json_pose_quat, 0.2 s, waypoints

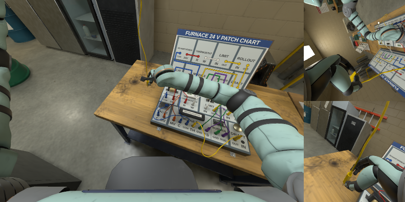R 551 16 184, 17 35 -92, 98 -6 16, 27, tips 13 20 104, 20 60 105, 5 59 105. L 505 60 588, 72 -51 -47, 58 81 0, 3, tips 15 -28 90, 15 -48 92, 5 -38 52. Base. Head 0 49. Camera 114 1 587, 59 0 -80, 0 -100 0
{"right": {"position": [0.551, 0.016, 0.184], "rotation": [0.067, -0.705, -0.681, -0.188], "gripper": 0.027, "thumb": [0.013, 0.020, 0.104], "index": [0.020, 0.060, 0.105], "middle": [0.005, 0.059, 0.105]}, "left": {"position": [0.505, 0.060, 0.588], "rotation": [0.492, 0.262, 0.816, -0.156], "gripper": 0.003, "thumb": [0.015, -0.028, 0.090], "index": [0.015, -0.048, 0.092], "middle": [0.005, -0.038, 0.052]}, "base": [0.000, 0.000, 0.000], "head": [0.000, 0.851]}

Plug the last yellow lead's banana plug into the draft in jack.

{"right": {"position": [0.550, 0.023, 0.185], "rotation": [0.067, -0.704, -0.681, -0.190], "gripper": 0.029, "thumb": [0.013, 0.019, 0.104], "middle": [0.005, 0.060, 0.105]}, "left": {"gripper": 0.000, "thumb": [0.016, -0.034, 0.087], "index": [0.016, -0.042, 0.089]}, "head": [0.001, 0.849]}
